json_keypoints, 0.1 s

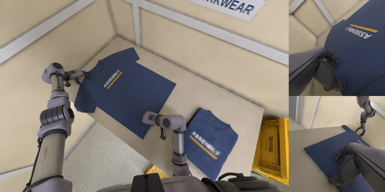R 285 -37 15, 1 2 -100, 41 91 2, 51, tips 15 13 124, 23 79 125, 5 80 125, -14 79 122, -35 80 110. L 666 429 15, 2 -1 -100, -77 64 -2, 56, tips 16 -10 124, 24 -82 125, 5 -82 125, -14 -81 122, -35 -81 109. Base. Camera 216 -6 700, 36 -4 -93, -11 -99 0
{"right": {"points": [283.9, -39.2, 135.1, 270.2, -69.6, 14.4, 299.9, -4.5, 15.9], "thumb": [15.3, 12.9, 124.2], "index": [23.4, 78.9, 125.3], "middle": [5.0, 79.9, 124.9], "ring": [-13.6, 78.8, 121.7], "little": [-34.9, 79.8, 109.7]}, "left": {"points": [664.3, 429.8, 135.4, 636.9, 453.1, 14.8, 695.8, 404.4, 16.2], "thumb": [15.7, -10.3, 124.1], "index": [23.6, -81.6, 125.3], "middle": [5.0, -82.0, 125.0], "ring": [-13.9, -81.5, 121.6], "little": [-35.3, -81.4, 109.5]}, "base": [0.0, 0.0, 0.000]}

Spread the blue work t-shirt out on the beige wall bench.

{"right": {"points": [284.9, -38.3, 132.1, 280.4, -48.7, 11.9, 291.8, -23.8, 12.4], "thumb": [18.3, 49.9, 114.2], "index": [22.4, 59.9, 121.3], "middle": [5.0, 69.9, 122.9], "ring": [-12.8, 74.5, 121.7], "little": [-34.2, 74.8, 109.7]}, "left": {"points": [662.0, 429.4, 131.4, 652.1, 438.0, 11.1, 676.5, 417.8, 11.8], "thumb": [17.7, -48.3, 115.1], "index": [22.6, -62.6, 122.3], "middle": [5.0, -72.0, 123.0], "ring": [-13.0, -77.2, 121.6], "little": [-34.6, -77.0, 109.4]}, "base": [0.2, -0.1, 0.000]}
